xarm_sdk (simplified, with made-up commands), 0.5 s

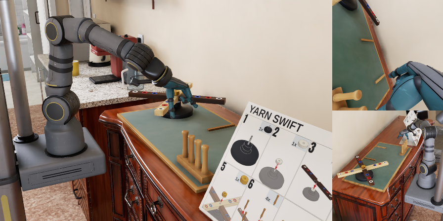R 373 -309 187, 19 -28 -94, 95 30 10, 59, tips 13 -10 103, 13 87 105, 5 37 63. Base. Camera -118 -1275 565, 38 86 -33, 91 -41 -2
arm.set_servo_cartesian([372.7, -309.0, 187.5, 174.2, 19.0, 105.7])
arm.set_gripper_position(627)
arm.move_thumb(12.8, -10.3, 103.0)
arm.move_index(12.9, 86.8, 104.6)
arm.move_middle(5.2, 36.7, 63.2)
base.move(0.0, 0.0, 0.0)

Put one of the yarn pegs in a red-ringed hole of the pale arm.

arm.set_servo_cartesian([373.2, -309.0, 142.3, 174.1, 19.1, 105.2])
arm.set_gripper_position(378)
arm.move_thumb(12.9, 7.8, 104.4)
arm.move_index(13.0, 73.6, 105.0)
arm.move_middle(5.0, 36.7, 62.3)
